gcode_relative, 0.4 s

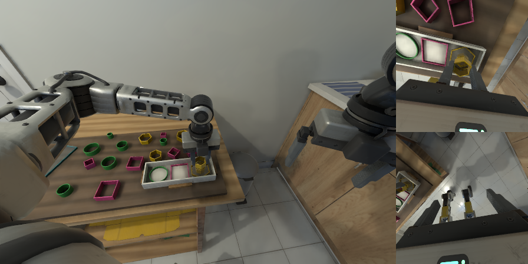R 378 -129 1039, 0 0 -100, 0 -100 0, 110. L 413 154 881, 0 0 -100, 52 -85 0, 37. Base. Camera 117 34 1292, 69 30 -66, 40 -92 0

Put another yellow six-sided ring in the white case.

T2 G91 G1 X0.0 Y-0.1 Z-17.3 A0.0 B0.0 C0.0 S31.9
